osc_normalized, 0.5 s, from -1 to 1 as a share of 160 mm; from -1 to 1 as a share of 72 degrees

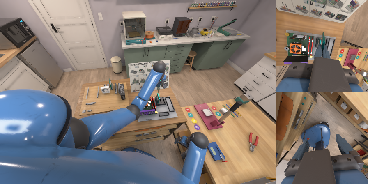R 300 -240 896, 0 0 -100, -26 -97 0, 94. L 636 44 1082, 27 -8 -96, 43 -88 19, 6. Base. Head 20 52. Camera 101 26 1644, 58 21 -79, 34 -94 0

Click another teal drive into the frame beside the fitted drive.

[0.000, 0.000, 0.000, 0.000, 0.000, 0.000, -1.00, -0.016, -0.328, -0.347, 0.052, 0.180, -0.006, 1.00, 0.000, 0.000, 0.000, 0.000, 0.000]
